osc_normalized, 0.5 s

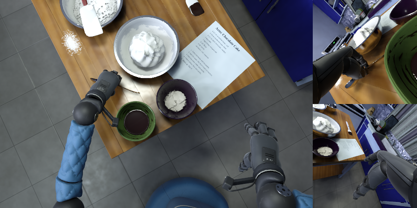R 492 90 229, 0 0 -100, 100 0 0, 96, tips 17 -13 122, 29 106 124, 6 107 125, -18 107 121. L 592 541 25, 20 8 -98, -97 14 -19, 0, tips 16 -41 122, 24 -54 124, 6 -53 123, -13 -40 61. Camera 429 332 976, 14 4 -99, 29 -96 0

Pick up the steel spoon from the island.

[0.000, 0.000, 0.000, 0.000, 0.000, 0.000, -1.00, 0.000, 0.000, 0.000, 0.000, 0.000, 0.000, 0.000, 0.000, 0.000, 0.000, 0.000, 0.000, -0.004, -0.001, 0.290, 0.000, 0.000, 0.000, 1.00, 0.000, 0.000, 0.000, 0.000, 0.000, 0.000, 0.000, 0.000, 0.000, 0.000, -0.003, -0.012]
